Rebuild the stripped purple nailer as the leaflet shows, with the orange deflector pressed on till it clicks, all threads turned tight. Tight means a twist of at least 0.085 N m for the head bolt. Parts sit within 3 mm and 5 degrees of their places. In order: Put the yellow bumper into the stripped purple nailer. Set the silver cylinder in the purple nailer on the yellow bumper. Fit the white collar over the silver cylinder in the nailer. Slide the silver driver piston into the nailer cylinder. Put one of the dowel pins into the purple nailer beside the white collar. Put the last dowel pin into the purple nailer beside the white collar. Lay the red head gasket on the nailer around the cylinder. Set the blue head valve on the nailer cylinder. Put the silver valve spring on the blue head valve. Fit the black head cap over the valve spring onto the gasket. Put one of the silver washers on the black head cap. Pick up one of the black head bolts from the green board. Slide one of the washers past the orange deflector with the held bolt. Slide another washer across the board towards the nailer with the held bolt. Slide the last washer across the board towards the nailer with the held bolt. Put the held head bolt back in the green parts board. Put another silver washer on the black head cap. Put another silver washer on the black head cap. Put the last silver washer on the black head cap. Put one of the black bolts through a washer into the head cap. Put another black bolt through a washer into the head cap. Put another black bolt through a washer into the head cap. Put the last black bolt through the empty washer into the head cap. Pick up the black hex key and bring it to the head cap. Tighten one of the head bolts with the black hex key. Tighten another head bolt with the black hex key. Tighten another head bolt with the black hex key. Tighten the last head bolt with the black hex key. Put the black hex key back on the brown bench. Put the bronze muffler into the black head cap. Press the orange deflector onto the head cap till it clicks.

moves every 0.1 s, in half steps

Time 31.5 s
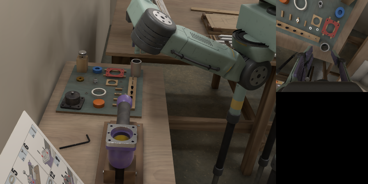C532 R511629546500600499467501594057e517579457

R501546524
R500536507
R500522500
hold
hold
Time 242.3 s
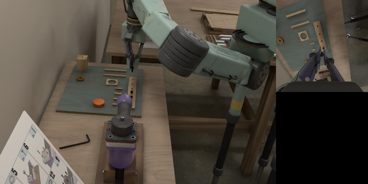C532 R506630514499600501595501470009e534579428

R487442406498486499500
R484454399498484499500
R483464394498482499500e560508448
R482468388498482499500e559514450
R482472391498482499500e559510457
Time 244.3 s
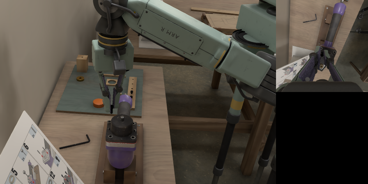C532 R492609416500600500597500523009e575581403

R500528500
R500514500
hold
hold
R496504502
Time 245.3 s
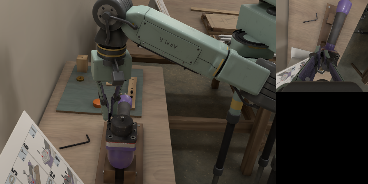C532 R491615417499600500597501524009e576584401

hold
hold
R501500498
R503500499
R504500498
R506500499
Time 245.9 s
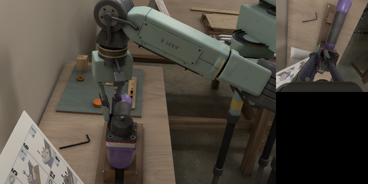C532 R492615416499600500597501524009e576584401

hold
R503502499
R501504498
R500508500
R500510500
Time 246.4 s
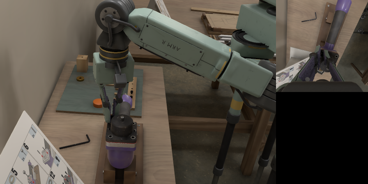C532 R492616416499600500597501524009e577584401

R500510500
R500508500
R500508500
hold
hold
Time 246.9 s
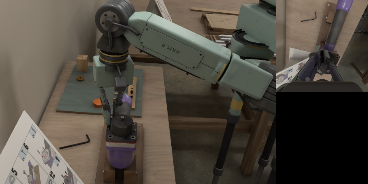C532 R492618416499600500597501524009e577585400

R500502500500500500510
R500502500500500500506
hold
hold
R500498500
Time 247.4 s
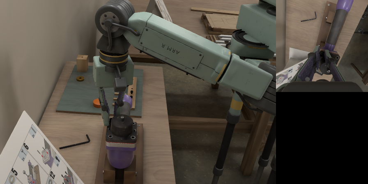C532 R492618416499600500597501524015e577585400

R500490500
R500480500
R500468500
R501460503500500500506
R501462513500502500500
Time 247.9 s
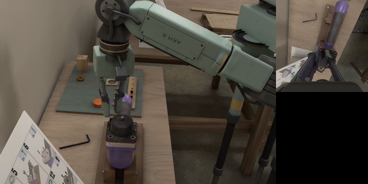C532 R492611417499600500597501524018e577582402

R504470527500504500500e494490506
R509484549500506500500e495494504
R511494571500510500500e494494506
R514504590500512500500e491494506
R517510603500512500500e484494506
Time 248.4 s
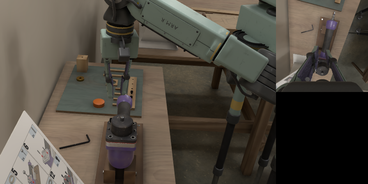C532 R495608434498600500599502516021e575580403

R519514607501514498500
R519518610501514498500
R518520609501514498500
R517520606501514498500
R516520608503514499500e455492521
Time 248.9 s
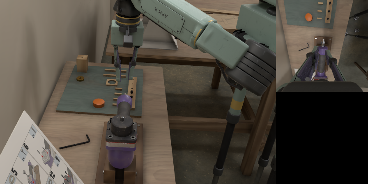C532 R500613463499600499600501503021e568577407

R516520608503514499500e452494524
R517520606501514498500e447490530
R517522606501514498500e446486536
R517528606502512501500e443488540
R516538601502512501500e441498540
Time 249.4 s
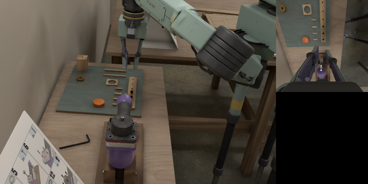C532 R504620492499600499600501491021e553573416

R515552595503512499500e424530537
R514566590503512499500e423540538
R509576568501510498500e442532531
R507584548e459526523
R504576527502502501500e473530509
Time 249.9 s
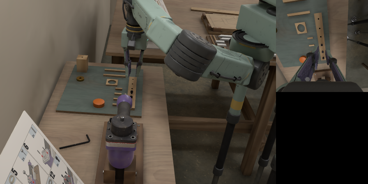C532 R507639511500600499598499483021e537580425

R501566513502502501500e484524502
R500546504e492518497
R500530500
R500514500
hold
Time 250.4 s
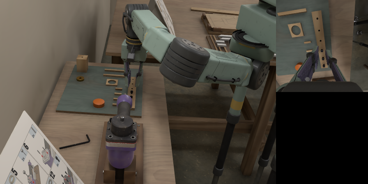C532 R507648512500600500598500482021e534585425

hold
hold
R498508499
R498516499
R500524500
R501524498
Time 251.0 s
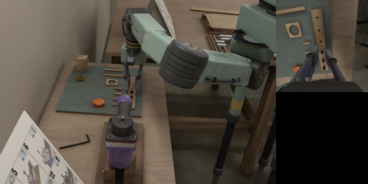C532 R507652512500600500598500482021e533586425

R500520500
R500516500
R500510500
R500508500
hold
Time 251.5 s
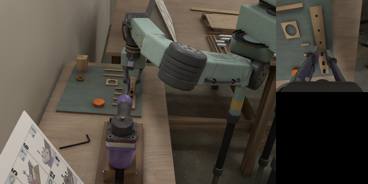C532 R507655512500600500598500482021e533587425

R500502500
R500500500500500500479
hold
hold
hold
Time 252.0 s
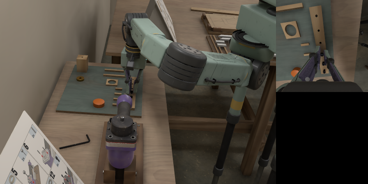C532 R507655512500600500598500482009e533587425

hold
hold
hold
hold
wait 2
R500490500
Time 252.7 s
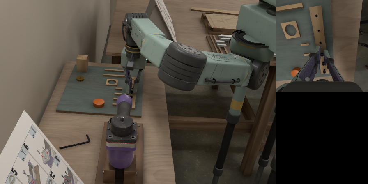C532 R507655512500600500598500482009e533587425

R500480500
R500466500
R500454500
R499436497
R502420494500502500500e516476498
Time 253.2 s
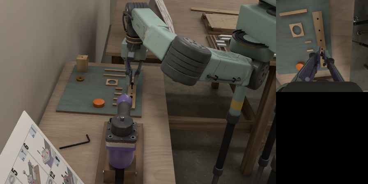C532 R507645511500600500598500482010e535582425

R500410481500506500500e523478491
R499404464500512500500e530478483
R499412442500518500500e538490470
R499424423498524499500e544502462
R500442412498526499500e545516455
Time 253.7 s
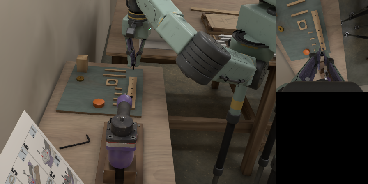C532 R507621500499600501595501470009e544579419

R499452402498530499500e548526452
R499466397498532499500e558516454
R499474390498534499500e573504457
R499478390498534499500e582490462
R499480390498534499500e583484470
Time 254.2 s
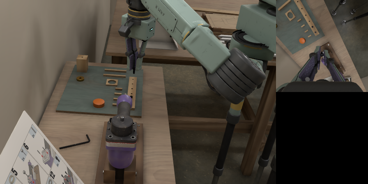C532 R507612472500600501582501443009e562582407

R499480390497534501500e577488476
R500480393497534501500e571490482
R500480393500534500500e569484489
R499480390500534500500e560488491
R498482392497534501500e549492494
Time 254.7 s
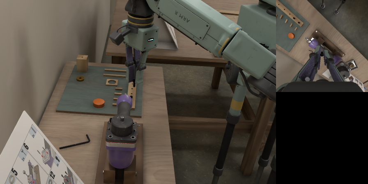C532 R507607446500600501563501422009e581579402

R499486395497534501500e541494495
R499492402497530501500e529502495
R500496407500528500500e529494500
R499508428498522499500e522496500
R500516452497516501500
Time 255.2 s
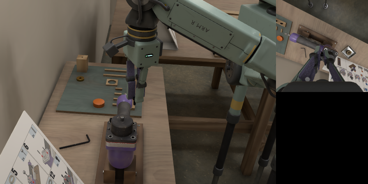C532 R508604418500600501538501407009e589578401

R499528476
R498536492500504500500
R500534500500502500500
R499526502
R499514502
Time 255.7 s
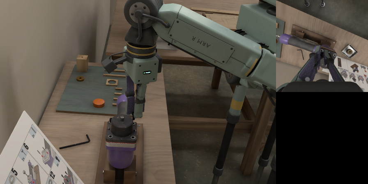C532 R508612415500600500533500406009e591583399

hold
hold
hold
R500506500
R501514498
R501518498
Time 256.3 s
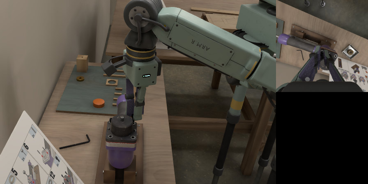C532 R507614415500600500533500406009e591584399

R500516500
R500514500
R500514500
hold
R500502500501500503500
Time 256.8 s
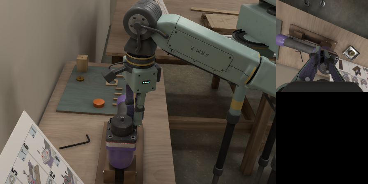C532 R508618415500600500533500406009e591586398

hold
hold
R500502500500500500510
R500502500500500500506
hold
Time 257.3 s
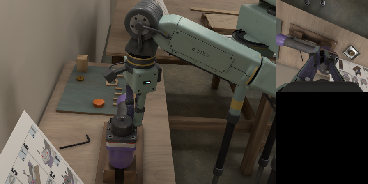C532 R508618415499600500533501406013e592586398

hold
R500494500
R500486500
R500474500
R500464500
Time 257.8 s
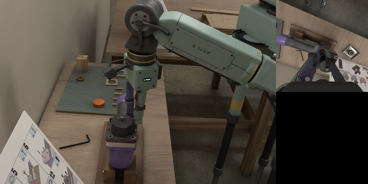C532 R508615415499600500533501406015e592584399

R500462504500500500506
R500466514
R499476531
R500490552
R501502577
